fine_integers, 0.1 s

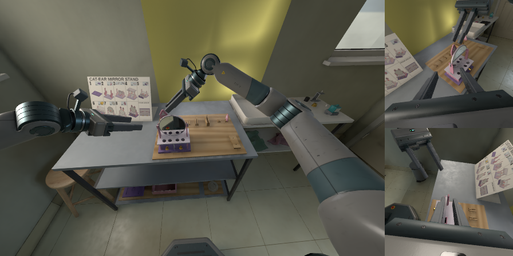R 652 81 257, -2 71 -71, 100 1 -2, 24. L 568 225 238, 60 -54 -59, -66 -75 1, 70. Base. Head -3 42. Camera 139 -2 590, 74 -4 -67, -5 -100 0
65159,8128,25654,-17506,-17554,-7057,2388,56776,22466,23784,23767,-8900,12087,6983,0,0,0,-533,7334

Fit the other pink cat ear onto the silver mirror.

66902,2486,26146,-19146,-16214,-7734,2388,56766,22425,23797,23772,-8901,12086,6983,4,2,4,-509,7335
